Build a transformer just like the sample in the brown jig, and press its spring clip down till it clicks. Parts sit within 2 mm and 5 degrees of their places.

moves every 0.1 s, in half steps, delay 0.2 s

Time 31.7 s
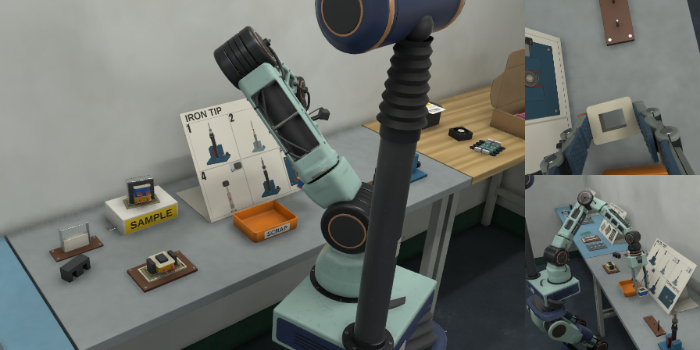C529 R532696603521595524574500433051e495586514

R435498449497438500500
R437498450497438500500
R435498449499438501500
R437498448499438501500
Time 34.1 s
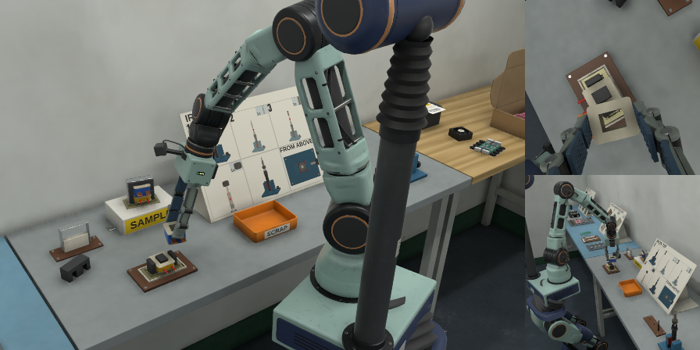C529 R451694536472595485454501589051e516571498

R485526486500484503500
R496522496
R500516500
R501512501
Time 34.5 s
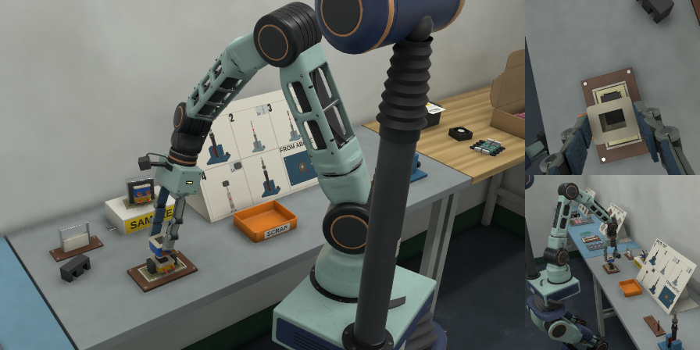C529 R447700532474595481441500581051e510573500

hold
hold
hold
R499504499
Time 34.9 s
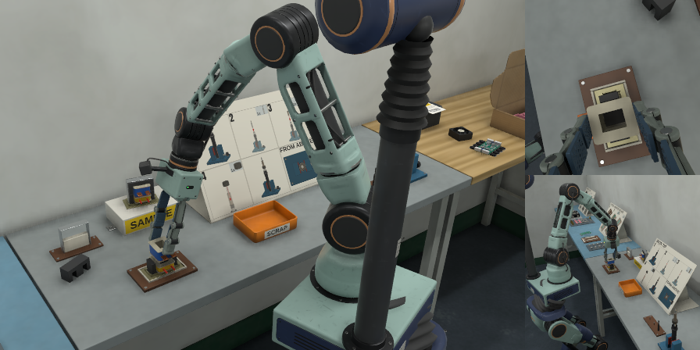C529 R447702532474595481441500581051e509574501

R498508496
R500508497
R500508500
R500510503
R500510503
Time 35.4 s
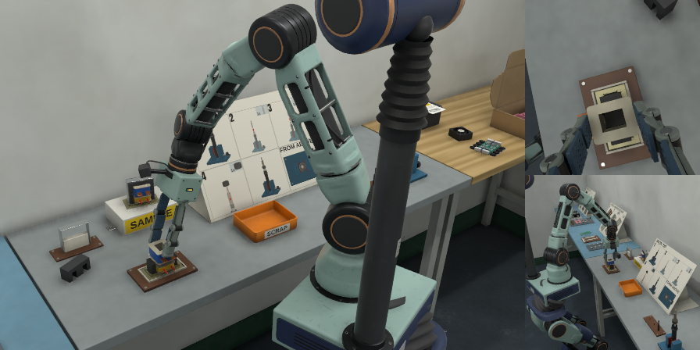C529 R447703531474595481441500581051e508575501

R500504500
hold
hold
R500500500
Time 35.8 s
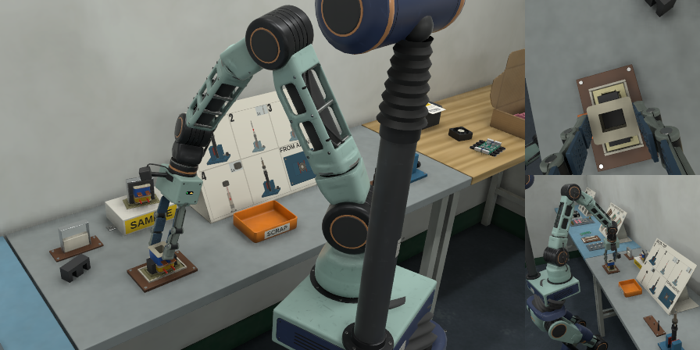C529 R447705532474595481441500581051e507575502

R500500500499500501514
hold
hold
hold
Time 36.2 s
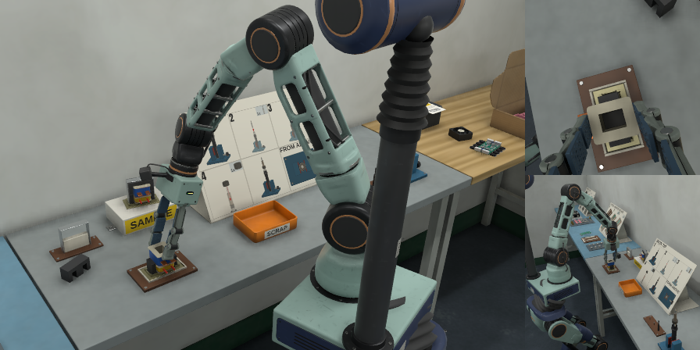C529 R446705532473594481441500581060e507575502

hold
hold
R500482500
R497462500500502500500
R477456498500514500500
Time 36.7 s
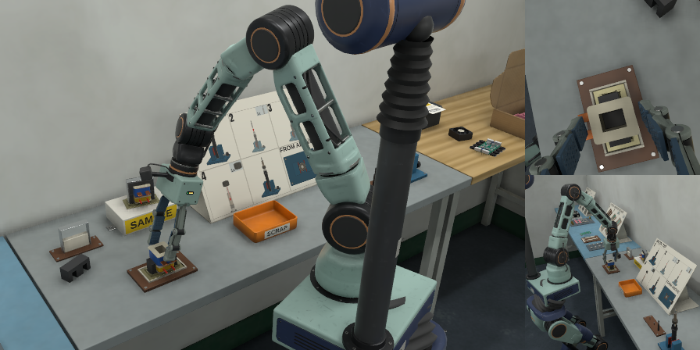C529 R446704532474594480441500581066e508575502

R455466496499530499500
R433484493500544500500
R420500492501552501521
R415508492500558503500e456516465
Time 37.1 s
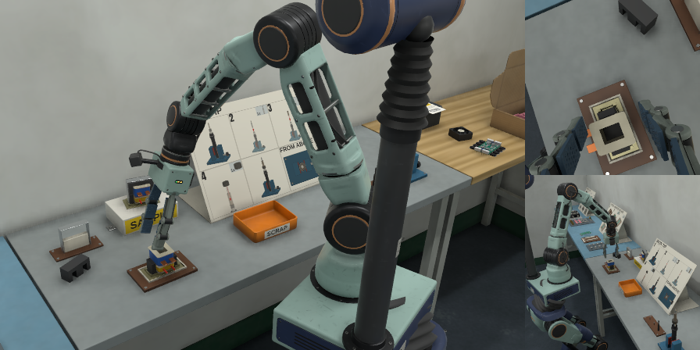C529 R438696531470594486459501591066e509573497

R415510492499558501500
R415508492500558503500
R416508494502558504500
R418508492502558504500
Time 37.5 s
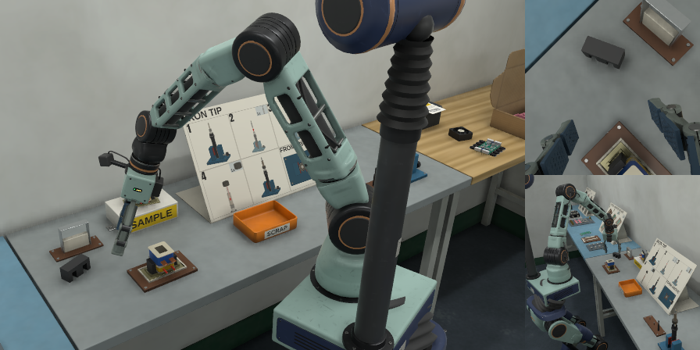C529 R419698529467594500501501600087e499578489

R420510492500554503500
R428514493501548501500
R443518497501540501500
R464522497500526503500
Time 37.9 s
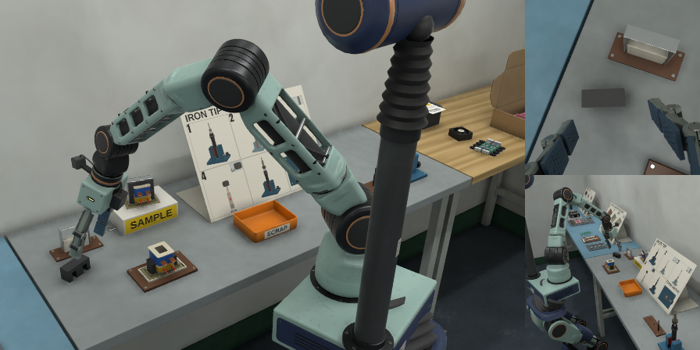C529 R402700527468594514540500592087e486588476

R484524499500512503500
R494514500
R499506499
hold
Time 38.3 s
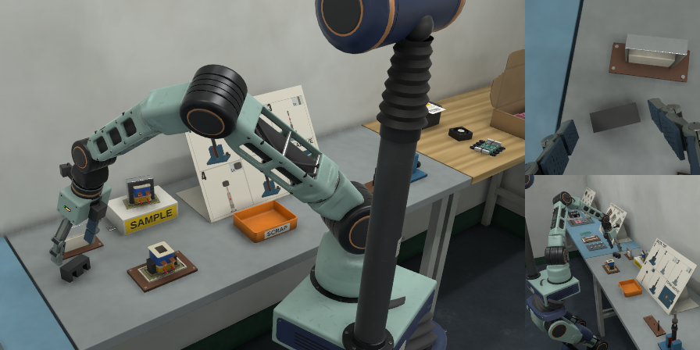C529 R397705527470594518551500586087e481594472

R501500501500500500500
R500502500
R500516500500502500500
R500532503
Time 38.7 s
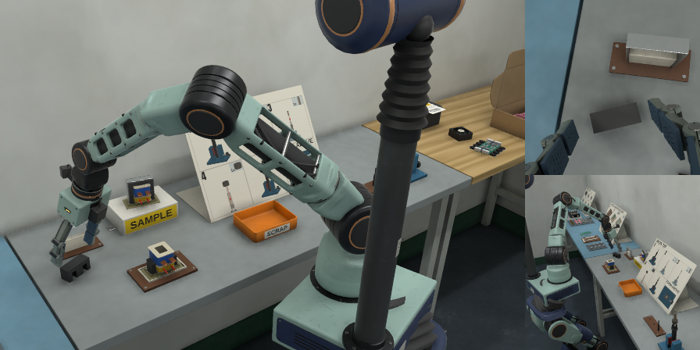C529 R397705527469594518551500586087e481594472

R500542503500502500500e483520498
R501540501
R500530500
R500520500
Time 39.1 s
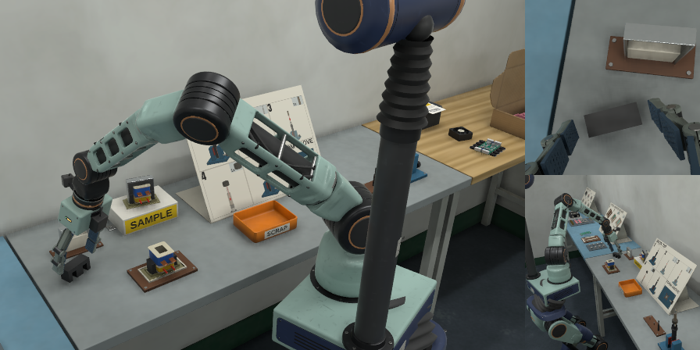C529 R397713527470594518552500585087e477598472

hold
hold
hold
R500500500500500500466
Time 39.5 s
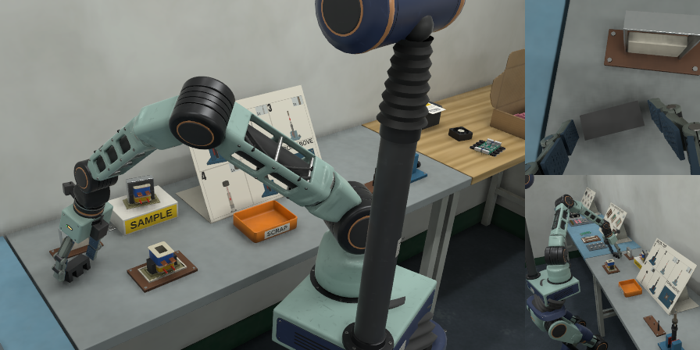C529 R397715527470594518552500585087e476599473

hold
hold
hold
hold
hold
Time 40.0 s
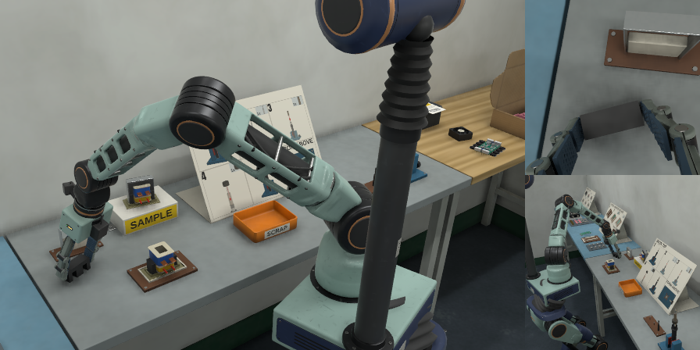C529 R397715527470594518552500585065e476599473

hold
hold
hold
hold
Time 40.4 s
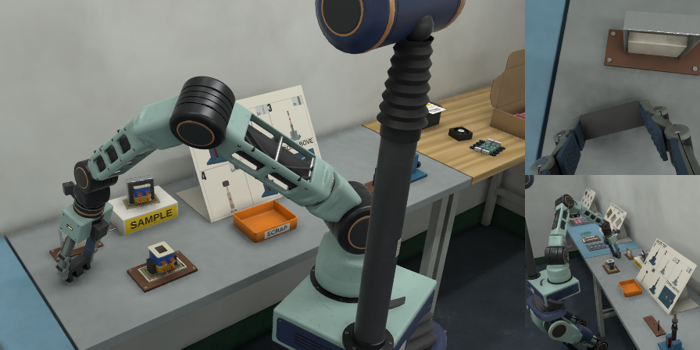C529 R397715527470594518552500585064e476599473

R500480500
R504458501
R518438501500504500500
R538432503500510500500
R565442503500514500500
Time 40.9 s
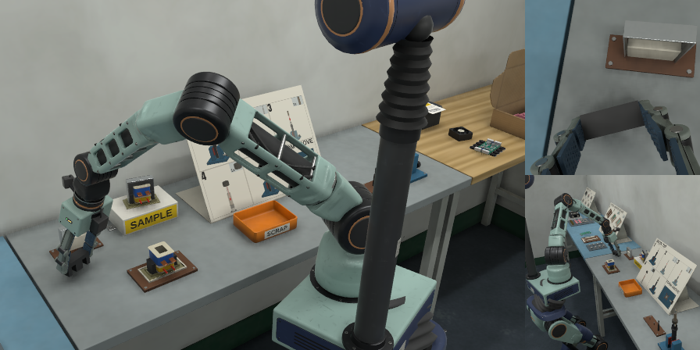C529 R399708527470594518553500585064e480595472

R585460505501518499500
R595470506501522499500
R599472504500524497500e560464470
R599474504499524499500e560468473
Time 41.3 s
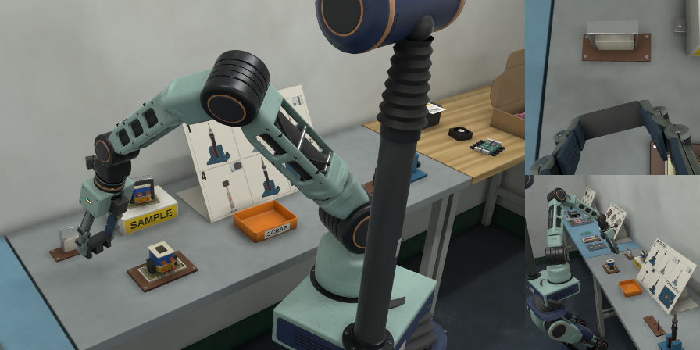C529 R415698528472593523563500577064e493584467

R598474506500522497500
R594476504501522499500
R585484505501520499500
R564502504500514497500
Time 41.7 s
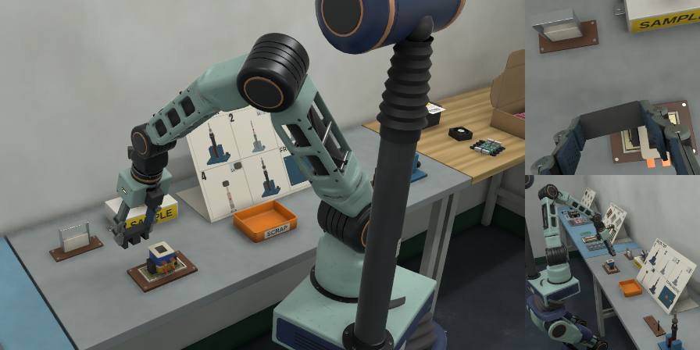C529 R436692529476593526575501566064e507577463

R543518504500510497500
R520522502
R506518500
R500514500
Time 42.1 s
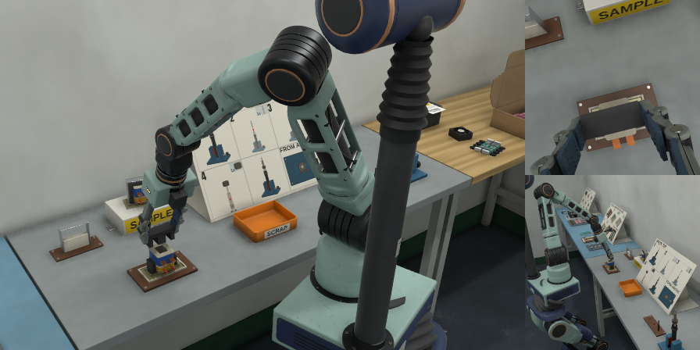C529 R446695530479594528580500559064e511575462

R500510500
hold
hold
hold
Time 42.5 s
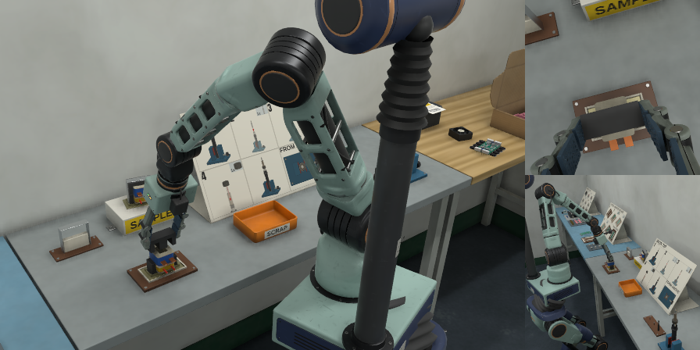C529 R446697530479594528580500560064e510576463

R500504500500502500500
R500510500
R499512499
R501510499
R501514499
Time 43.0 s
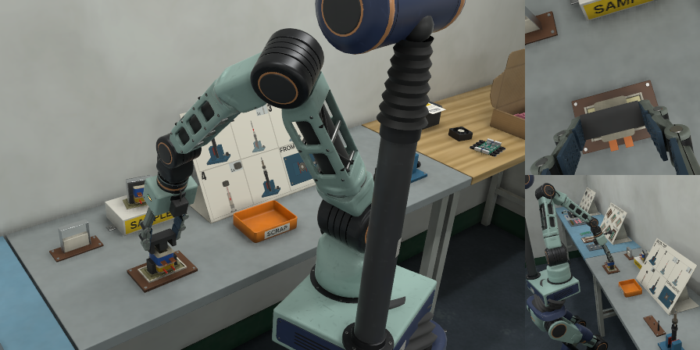C529 R446699530479594528581500559064e508576463

R500520500
R500522500
R500520500
R500512500
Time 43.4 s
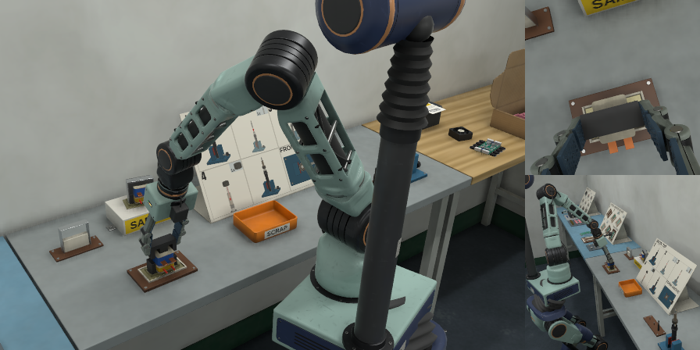C529 R446703530479594528581500559064e505577464

hold
hold
R500500500500500500514
hold
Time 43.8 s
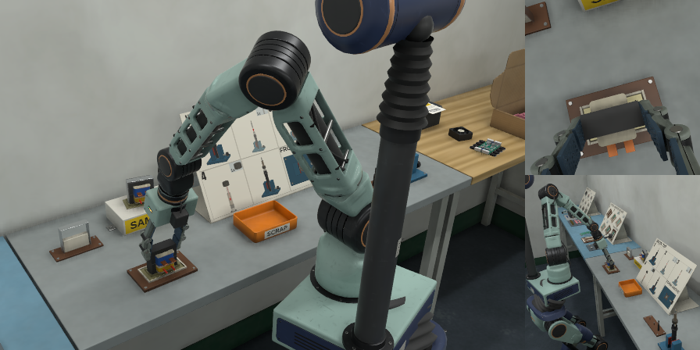C529 R446705530479594528581500559064e505578465

hold
hold
hold
hold
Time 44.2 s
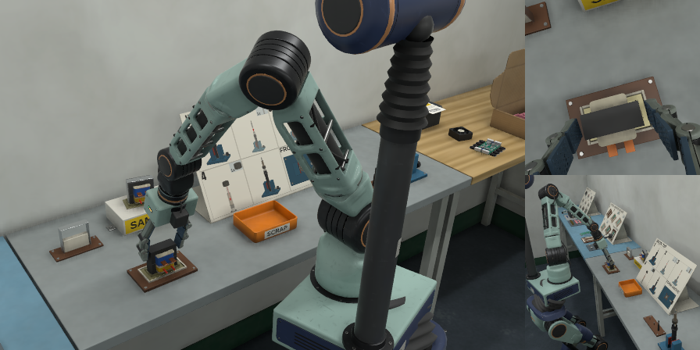C529 R446705530479594528581500559078e505578465

R500480500
R496460502
R476454508
R450460519
R423474530e452528496
